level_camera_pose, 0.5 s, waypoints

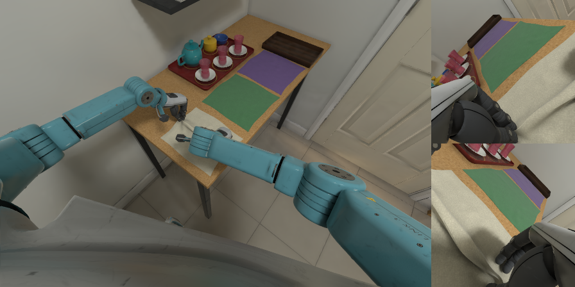R 15 592 348, 0 100 0, 55 0 83, 28, tips 15 26 124, 21 71 126, 4 67 125. L -136 569 477, 0 100 0, -63 0 -77, 0, tips 15 -39 125, 22 -49 125, 4 -45 124. Base. Head 15 58. Camera 607, 0 85 53, 100 0 0
R504648337500600500555500583028t500500500i500500500m500500500 L466642369500600500437500423000t500500500i500500500m500500500 B500500500 E500500

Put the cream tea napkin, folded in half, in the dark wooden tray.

R504649337499600499555501583020t500506500i500501499m500496500 Lt506456475i496527484m501511493
